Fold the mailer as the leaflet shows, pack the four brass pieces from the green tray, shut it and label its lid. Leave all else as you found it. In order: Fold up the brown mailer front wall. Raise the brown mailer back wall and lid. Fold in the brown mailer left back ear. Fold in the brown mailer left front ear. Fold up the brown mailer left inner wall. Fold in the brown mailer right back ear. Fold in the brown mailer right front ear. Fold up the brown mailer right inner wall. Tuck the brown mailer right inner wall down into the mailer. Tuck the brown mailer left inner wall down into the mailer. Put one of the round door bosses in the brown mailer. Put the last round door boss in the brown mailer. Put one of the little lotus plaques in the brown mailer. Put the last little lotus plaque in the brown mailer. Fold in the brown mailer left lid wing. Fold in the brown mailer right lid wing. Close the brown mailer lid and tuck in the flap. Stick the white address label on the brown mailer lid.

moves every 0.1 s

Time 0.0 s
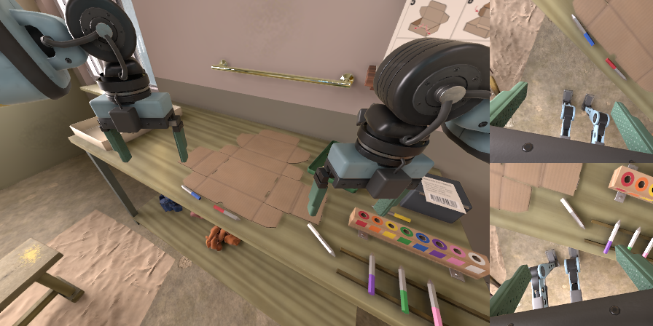C539 R546568299500600500600500502110e619524276 L454558324500600500600500502110e395516277 E500539

hold
E500510
E500534
E500563
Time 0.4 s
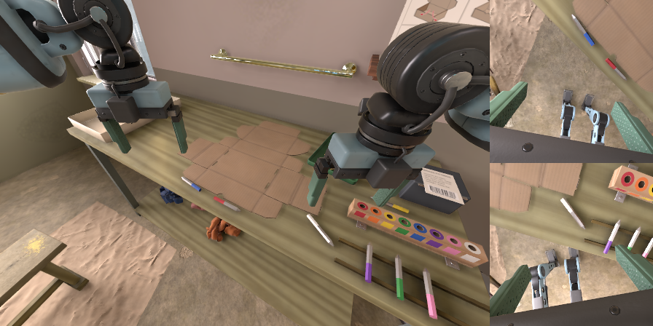C543 R547566300500600500600500502110e619523277 L454557325500600500600500502110e395515278 E500543

E500582
E500579
E500556
hold
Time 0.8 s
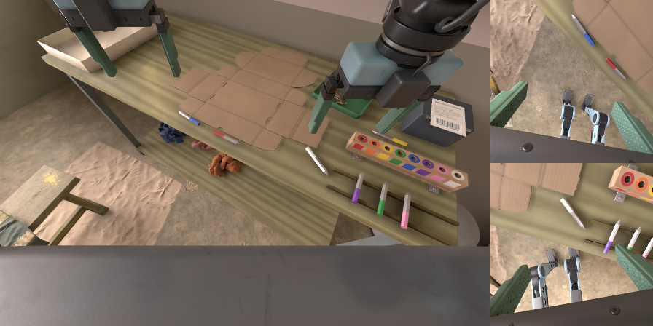C561 R547561303500600500600500502110e619518280 L454552329500600500600500502110e395510282 E500561

hold
hold
hold
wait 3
B501502499
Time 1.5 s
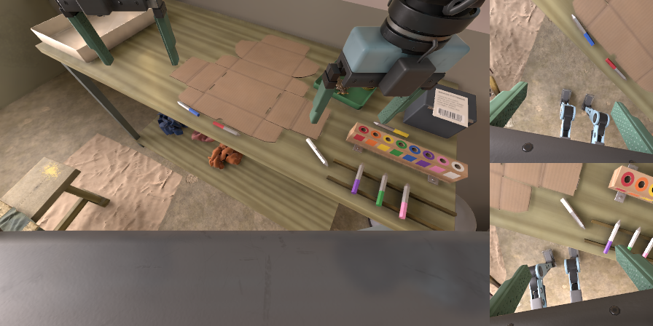C562 R547561304500600500600500502110e619517280 L454551330500600500600500501110e395509283 E500562

B503505496
B506509493
B509512490
B511516488
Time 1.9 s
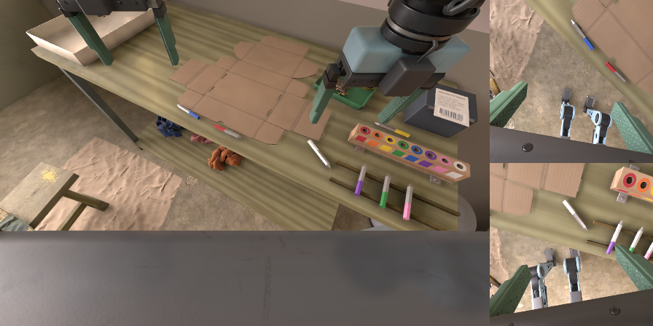C562 R547561304500600500600500502110e620517280 L454551330500600500600500501110e396509282 E500562

B513520485
B516523482
B518526479
B520529478
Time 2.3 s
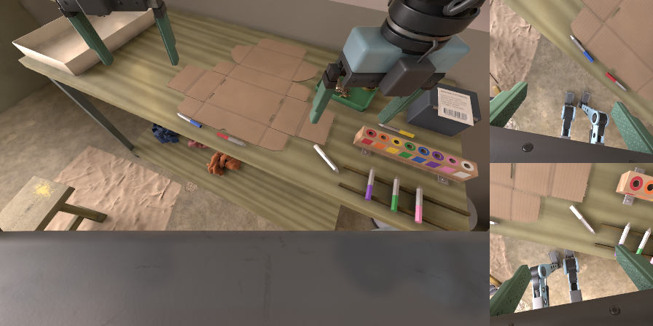C562 R547561304500600500600500502110e620517280 L454551330500600500600500501110e396509281 E500562

B521531476
B523533474
B525534472
B526536472
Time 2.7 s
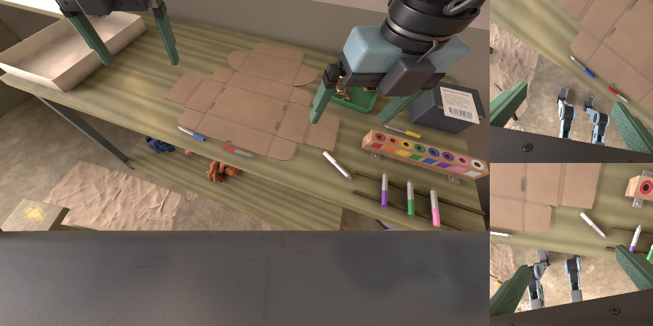C562 R547561304500600500600500502110e621517280 L454551330500600500600500501110e397509280 E500562

B526537471
B526538470
B527538470
B527539470
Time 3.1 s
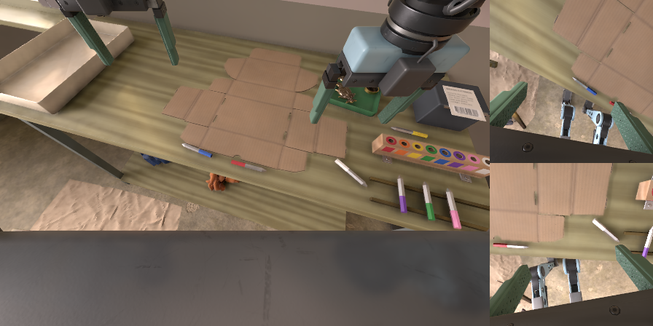C562 R547561304500600500600500502110e621517280 L454551330500600500600500501110e397509280 E500562

B527538470
B526537470
B525536471
B524535473
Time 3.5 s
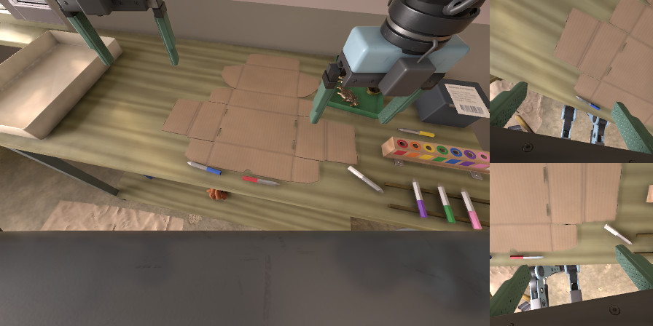C562 R547561304500600500600500502110e621517280 L454551330500600500600500501110e397509280 E500562

B523533474
B522531476
B520528478
B517525480
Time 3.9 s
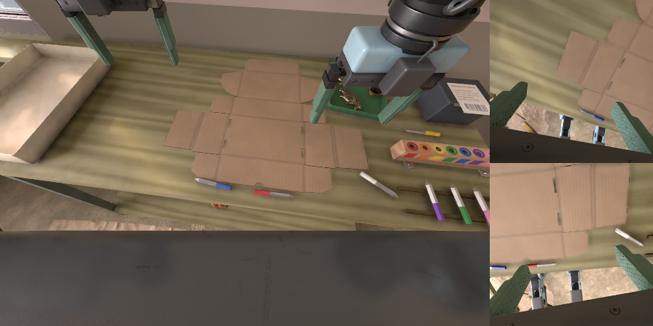C562 R547561304500600500600500502110e620517280 L454551330500600499600500501110e396509281 E500562

B515522482
B513519485
B511516488
B508512491
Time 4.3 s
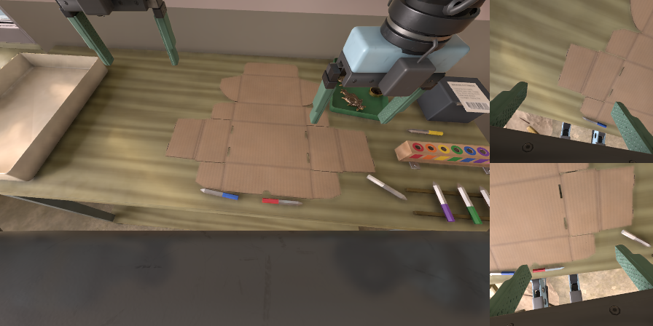C562 R547561304500600500600500502110e620517280 L454551329500600499600500501110e396509282 E500562

B506509493
hold
hold
hold
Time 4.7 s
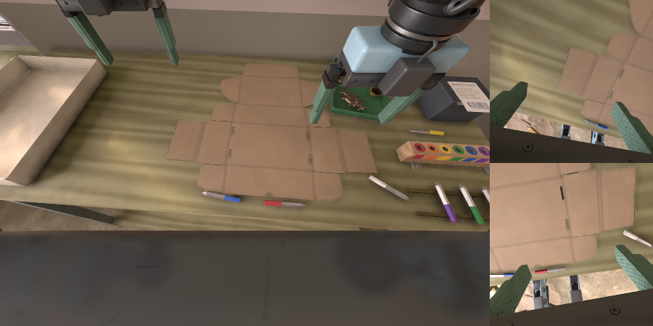C562 R547561304500600500600500502110e620517280 L454551330500600500600500501110e395509283 E500562

hold
hold
hold
R499501502494510510500 L513506495494485482500
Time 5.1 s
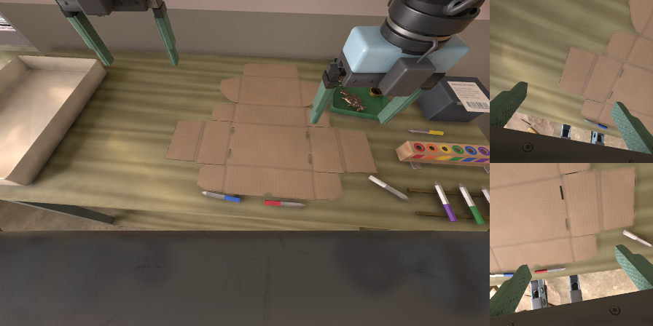C562 R547561304499600499600501501110e620517280 L455551329502600499600498503110e395509283 E500562

R499503503488521519500 L523509491489472466500
R498503505485525523500 L516507494490478473500
R497502505486525524500 L507502498495490488500
R499501505486525523500 L508501498494490490500
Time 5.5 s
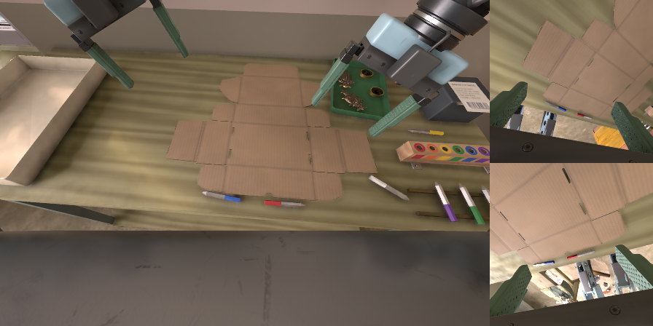C562 R546562306463592485588529462110e628526274 L461554327535593493589468532110e387518280 E500562

R499500505485524522500e520516478 L510502497490484483500e486511491
R497499505485523522500 L509502497487480479500e482516488
R497498505486523521500 L509501497486479479500
R498498506485523520500 L511501497485479480500
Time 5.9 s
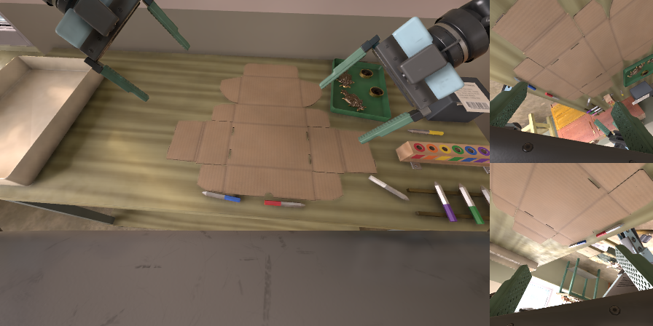C562 R545561308431571485557540428110e637533264 L466555326563577492563454562110e381524275 E500562

R499499507483523519500 L512501497483479481500
R500499507483522519500 L511502498481480481500
R501499508484522518500 L510502498481480482500
R501499508483522517500 L510502497480481483500
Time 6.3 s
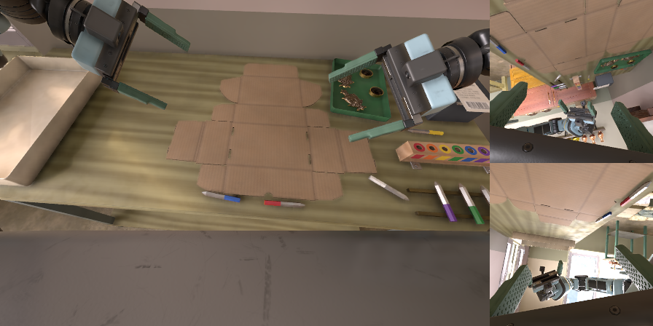C562 R544561311412547496519528406110e642539255 L470556325583555497528463588110e375532270 E500562

R502499508482521517500 L509501497479481484500e490511488
R502500509482520516500 L509502499478482484500e491510489
R503500510481522516500 L509502499477482484500
R504500513475528520500e507502478 L508503499476482485500
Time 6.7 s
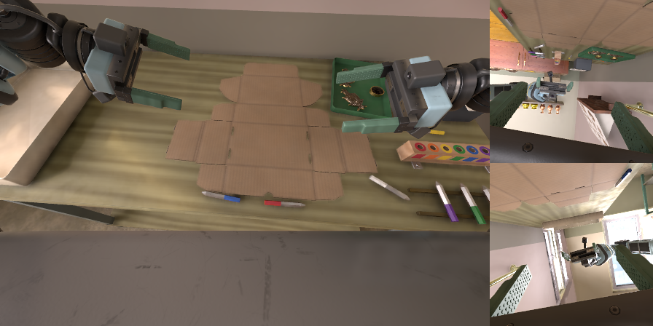C562 R545560315405526516483499401110e645542247 L474556324594534506496492600110e371537265 E500562

R506501515470531523500e506500479 L508503498475483487500
R506502510479521515500 L508504498475484487500
R503502505490510507500 L508505499475484487500
R504501509485515510500 L507504499476484488500
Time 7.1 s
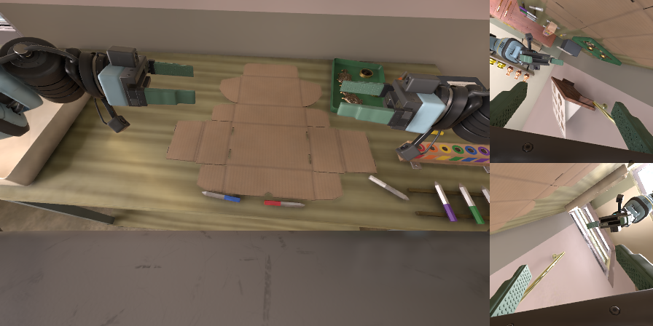C562 R547561320408515537460466415110e647542240 L478558324596520520474531591110e369541261 E500562

R507503513475524516500 L507504499475485490500
R506503509480519512500 L507505498475486490500
R503502504491508505500 L506505499475486490500
R502501504494505503500 L505506499478488492500
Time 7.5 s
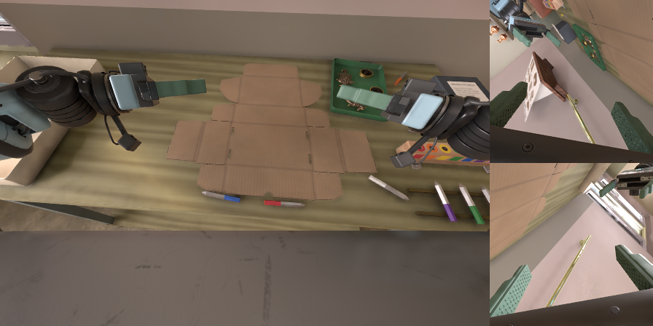C562 R549562323417514554450441437110e647542238 L481560323593516534464566567110e368541260 E500562

R503502505491508505500 L505504499481490495500
R503502505489510506500 L505504498483491496500
R503502505489510506500 L505505498484492496500
R503502506489510506500 L505506497483492495500
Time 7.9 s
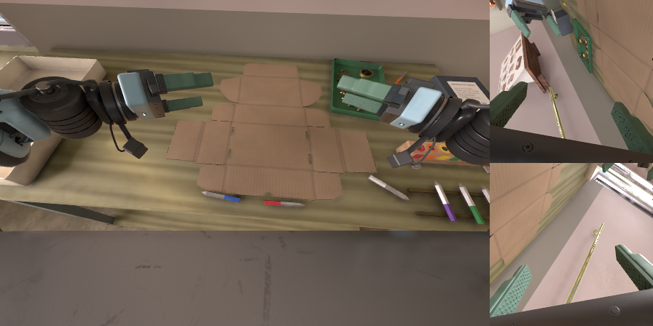C562 R550563325424517563448427456110e647540238 L483562323589519542463582543110e369537261 E500562

R503503507487511506500 L506506497481490495500
R505505509482515507500 L508508495475487496500
R507507510478518508500e498490508 L510511492469485496500
R506510511475520508500 L512513489466483497495
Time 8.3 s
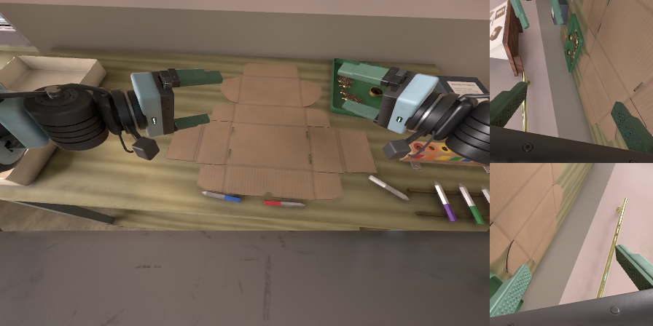C562 R553565329437529572449414490110e647535241 L486566320582531549465594499108e372529266 E500562

R504513511471523507500 L514517484463480500500e524469522
R501514512469524505500 L515519480462479504490
R499516512468523503500 L516521476463480508500
R498517511467523501500 L516520473467480512489e546460527
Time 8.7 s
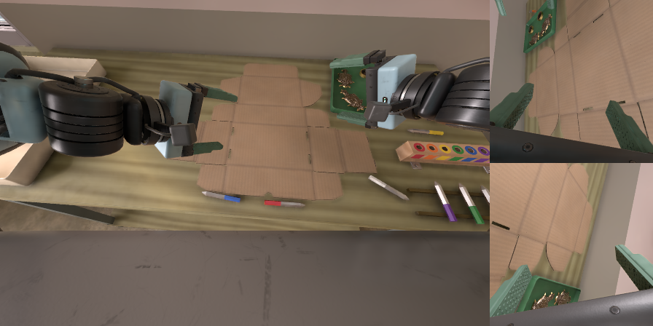C562 R553572334460559570460420545110e642528254 L493574311563562546469575442087e385514276 E500562

R496518510466523498500 L515520470469480516500e550477529
R492519509465524496500e461475550 L515520466471479519489e558480529
R488520507463525494500 L515520463472479522500e569478526
R487521504461526493500 L515517463473479524489e572479520
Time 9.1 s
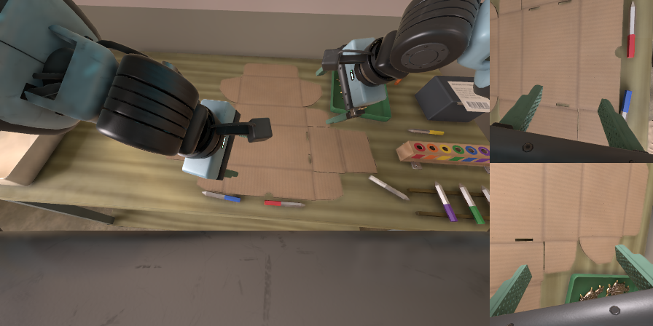C562 R550580338487591539481459589110e625517274 L500582297529592528477535409066e409504288 E500562

R486517503461526493500 L513515465475479524500e569488515
R484517501464524494500 L511514469478481522500e561498511
R487518499478515497500 L509517481486488514500
R492521498492506499500 L507521495
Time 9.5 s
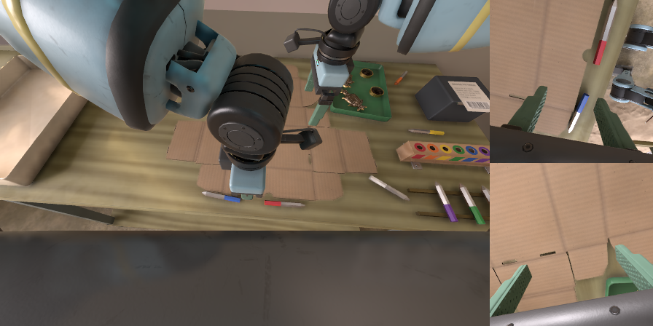C562 R544588338500600500507500600110e604516290 L505589287500600506494506400062e434502293 E500562

R496523497 L505523501
R495522498 L504521502
R497514499 L503514502
hold
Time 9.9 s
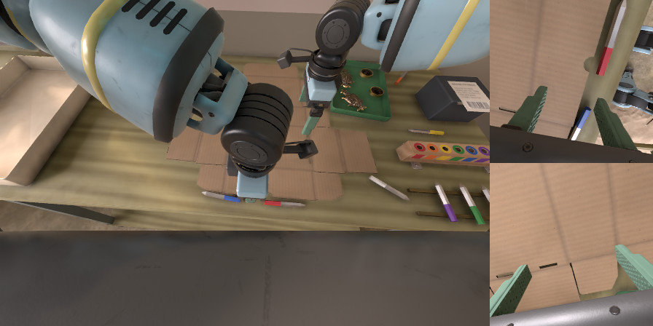C562 R543595337500600499507500600110e602520292 L506596288500600506494506400062e438507295 E500562

hold
hold
R500500500
L500500500 E498497
E484481
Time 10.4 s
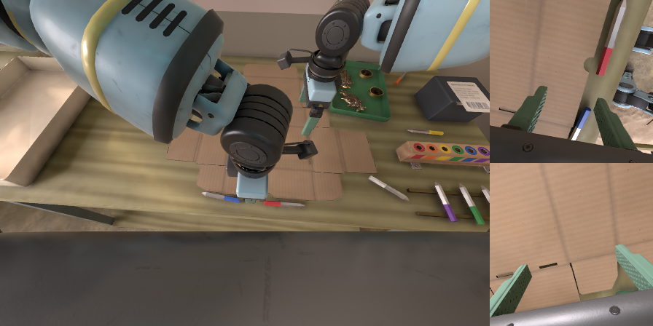C562 R542595337500600500506500600110e602520293 L506596288500600506494506400062e438507295 E500562

E459451
E431419
E412397
E411395
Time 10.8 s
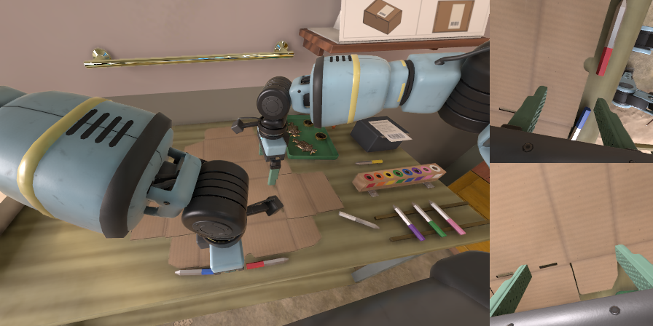C543 R512601340500600500478500598110e582526314 L491602282499600506523506403062e423513270 E484543

E428415
E456448
hold
hold
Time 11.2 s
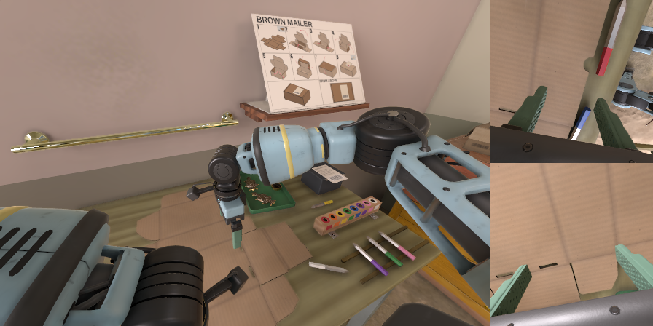C529 R490605338500600500459500591110e564531326 L481607277498600505542506409062e417518251 E472529

hold
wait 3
E503504
E514522
E530547
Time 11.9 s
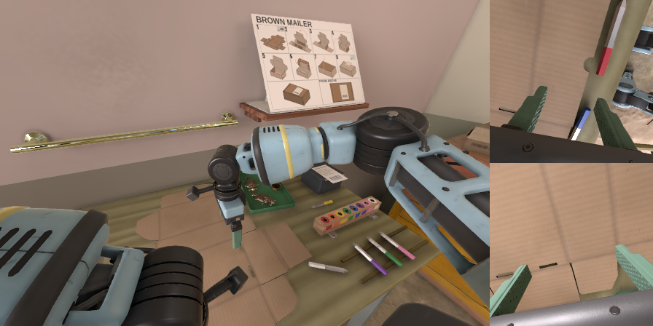C530 R491605338500600500460500592110e565531326 L481606277498600505541506409062e417517252 E473530

E542565
E541563
hold
hold
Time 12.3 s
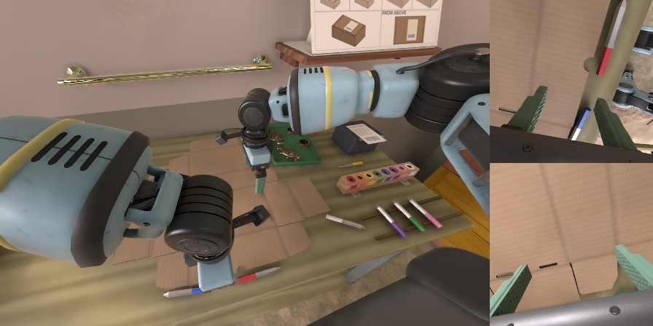C545 R509600340500600500475500597110e580526317 L489601282499600506525506403062e422512268 E482545

hold
hold
hold
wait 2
R500510500 L499506501500497500500
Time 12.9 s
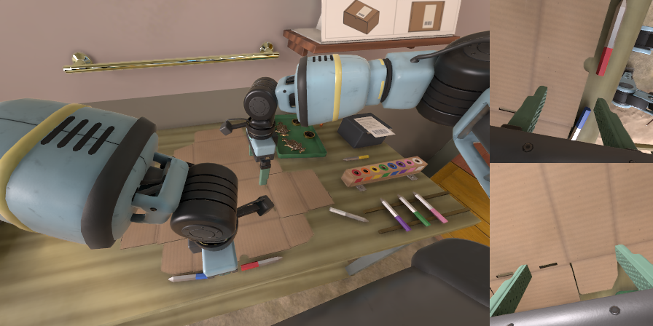C546 R511600341500600500477500597110e581525316 L490601283499600506524506403062e423512270 E483546

R501520501 L499512502500494500500
R501523501 L499515503500493499500
R500520501e497507502 L499514503500494499500e503506503
R500517500 L498512503500496500500e502503502
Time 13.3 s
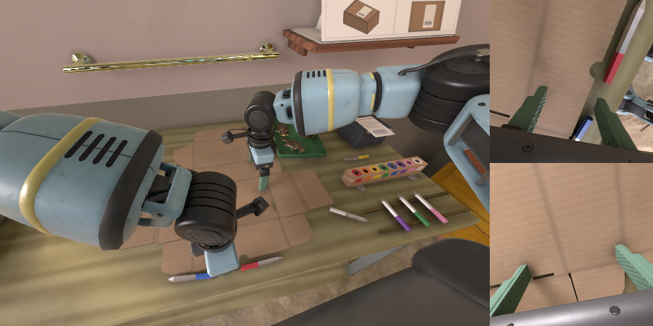C546 R511608341500600500477500597110e580529316 L490606284499600506532506406062e424515271 E483546

R500515500 L499508504
R500516500 L499505506
L498504509
L498504512
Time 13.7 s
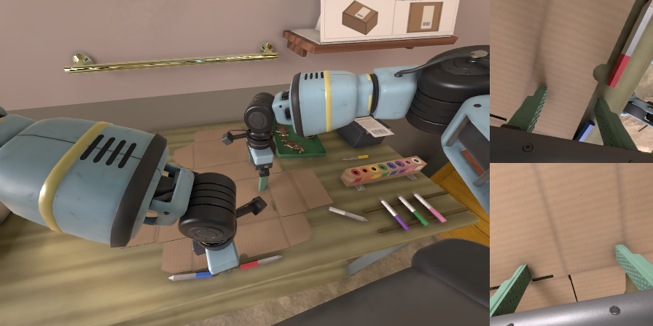C546 R510608342500600499477501597110e580530317 L489608285499600504533505406062e424516272 E483546

L497503513
L498502510
L499501506503500498500
L499499507506500489500
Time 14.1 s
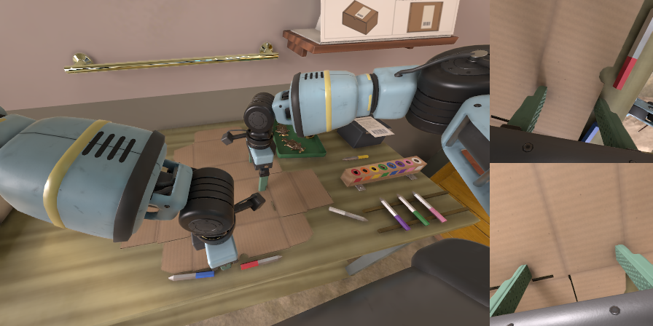C546 R510608342500600499477501597110e579530317 L489608287500600505533504406062e422517272 E483546

L499497507509502481500
L501495508512511485500e471501488
L504494508513518494500e489493493
L504490507513513499500e497489495
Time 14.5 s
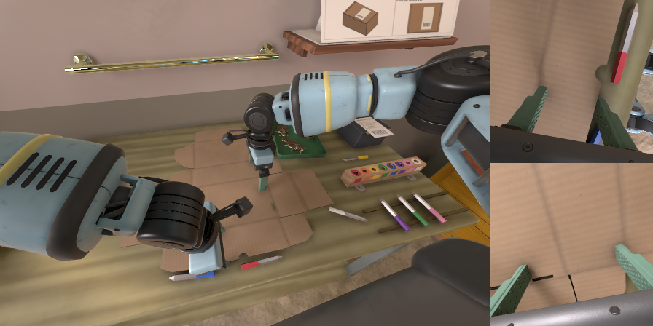C546 R511608342500600499477501597110e580530317 L490607287520597516520512403063e412518268 E483546

L501486508511504500500
L499482510510499500500
L498480513509498501500
L497479518
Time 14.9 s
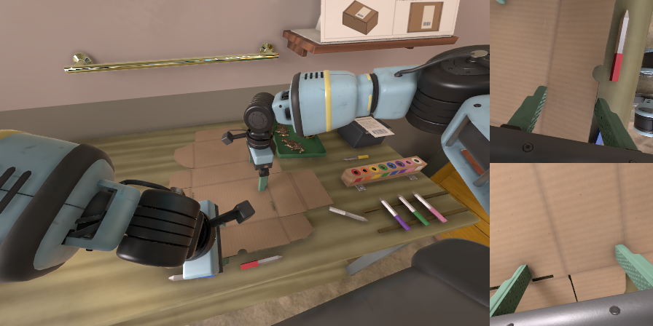C546 R511608342500600499478501597110e580530317 L490600288520594528517525405063e412513266 E483546

L496480523504499501492
L495484527501498504500
L494489527497497509494
R501516499 L493492528493494514500
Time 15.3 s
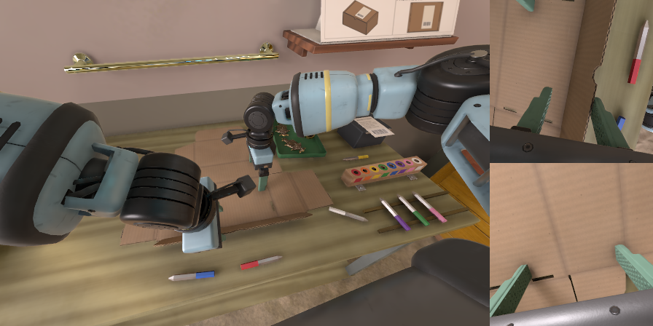C546 R510608342500600499478501598110e580529317 L488593296513595527518525405050e413508265 E483546

L493493530491491516495e535492511
L494498530494493511500e526497509
L494503530500497505495
L494511527503499502500
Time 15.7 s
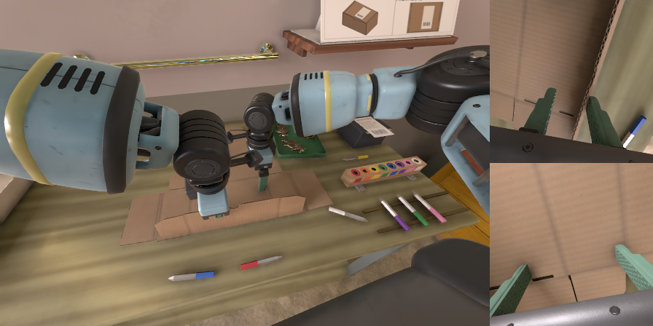C546 R510608342500600499478501598110e579530317 L485592308495598519523520405040e423508269 E483546

L494516525505500501500
L496517519505500501500
L497514513505500501500
L498509507
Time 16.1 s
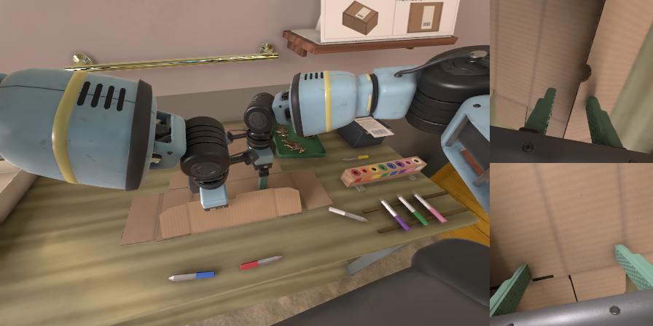C546 R510608342500600499478501598110e580530317 L483597315494597525523526406040e424511271 E483546

L499507504
L500501499499500500500
L501494492497500500490
L504491481495500499500e498490495
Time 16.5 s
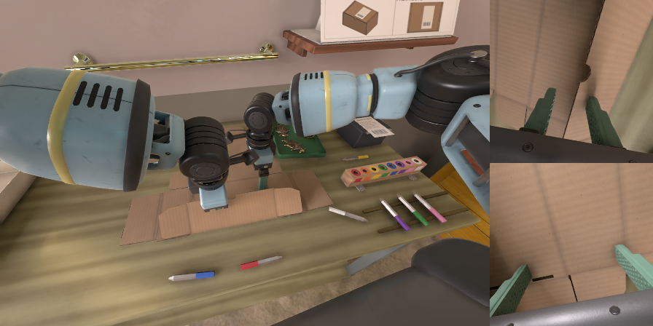C546 R510608342500600499478501598110e580530317 L483596313494597524523525406039e424511270 E483546

R501515499 L506492471493500499476
R501510499 L508498463492500499500
R501504499 L508505463492500498484
R501498499 L506506475497500499500e501497499
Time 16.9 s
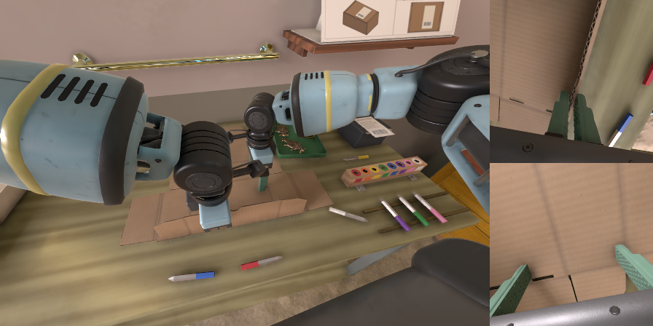C546 R511608341500600499478501598110e580529317 L487594298497599514523514404004e423508268 E483546

R500492499 L500505489503500501500
R499487499 L489505488503498501500
R499486498501500500500 L477505483500495500500e475507494
R496488496501503501500 L472505480499494500500e469511493
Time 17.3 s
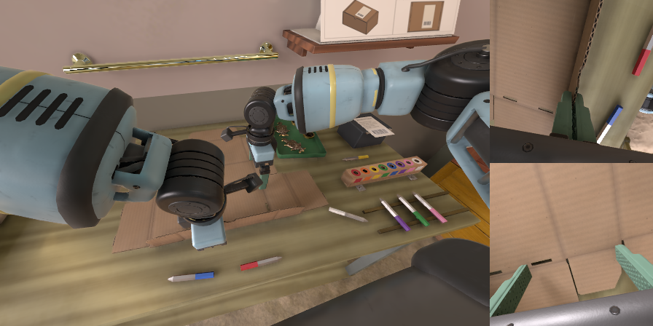C546 R510604340500600500477500597110e580527316 L483595293495598518526518405002e419506266 E483546

R493492493501506502500 L474504479499495500500e474505491
R492496489501509502500 L478504477499496499500e480500489
R490497487501512503500 L481504475498495499500e478504490
R487499484501514504500 L483504473498495499500e478513493
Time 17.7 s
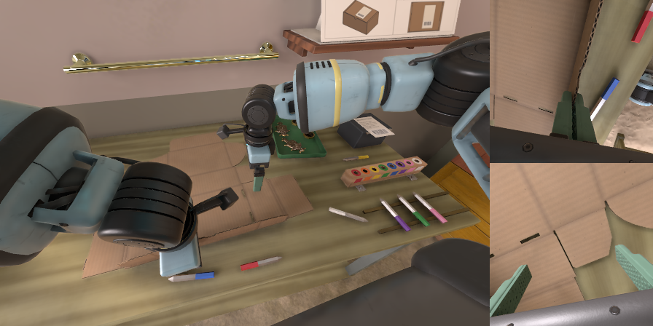C546 R507601336497600502490498599110e581525316 L474595283494598518531519407002e410507261 E483546

R486500482502515504500 L486504473499496499524
R486501481502515504500 L492502481501498500500
R486501482502515504500e494492499 L498496489504499501526
R486501482502516504500 L501481492505500502500e497495496
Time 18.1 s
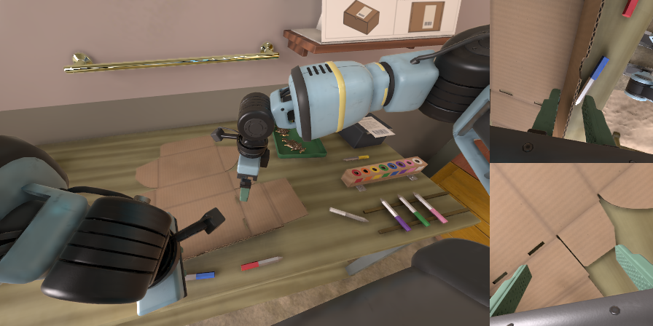C546 R502601328492599506513495599110e579523315 L471594275492598521535522409034e406507259 E483546

R486500482502516504500 L500469492504500502508e491499494
R486500482502515504500 L492469499502499500500e482500487
R487501482502515504500 L482476509499498499509e473506483
R487501482501516504500 L471485521494497498500
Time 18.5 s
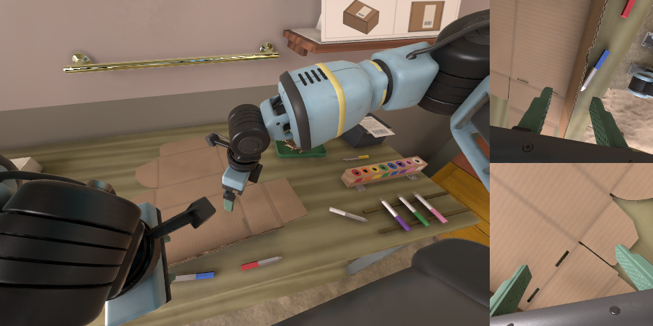C546 R496602320488599512535493593110e575520315 L467582275491597524536525410051e399508254 E483546

R486501482501516504500 L463492531491497497509
R486501482502515504500 L458497538489496496500
R486500482502515504500 L457500541489496495507
R487500482502516504500 L460503545490496496500e490515496
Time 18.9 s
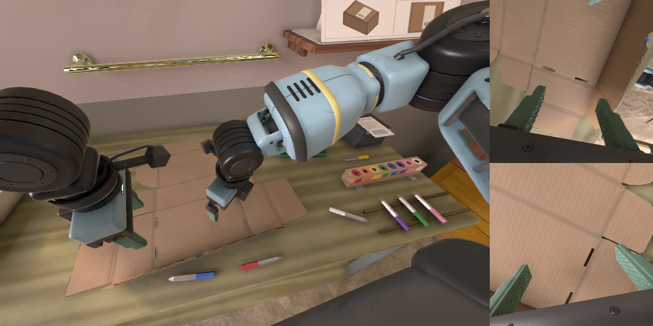C546 R491602313486597518556493582110e569519315 L450580290497600508542509409067e387516246 E483546

R487501482502516504500 L464507548492495496500e500514506
R487501482502516504500 L470511552494493497500e508513515
R487501482501515504500 L475514555496492498504
R487500482501515504500 L479517558498492499500
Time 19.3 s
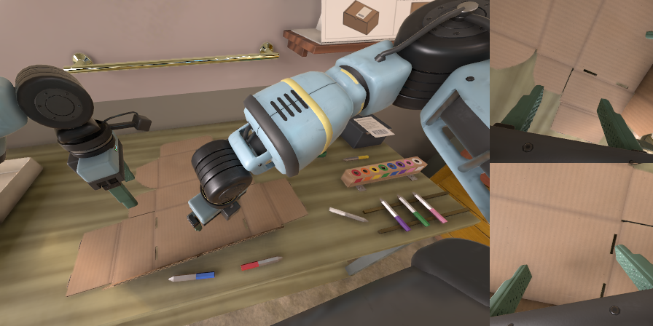C546 R485602305485596524574495567110e560518314 L436585311502600498550497414071e389523251 E483546

R488501482502515504500 L482519559499492500503
R488501483502515504500e476497495 L484519555500493500500e530516530
R489501484502514503500 L486518550500493500500e534516529
R489500484502514503500 L487517545500494500500e536519527
